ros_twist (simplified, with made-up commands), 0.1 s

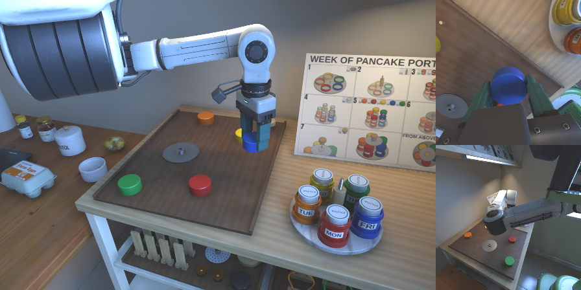R 681 -140 135, 0 0 -100, -68 -74 0, 56. Base. Camera 51 -287 531, 79 31 -54, 33 -94 -5

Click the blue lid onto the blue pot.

twist: {linear: {x: -0.082, y: -0.208, z: 0.027}, angular: {x: 0.00, y: 0.00, z: 0.00}}
gripper: {position: 0.053}
cmd_vel: {linear: {x: 0.000, y: 0.000}, angular: {z: 0.00}}
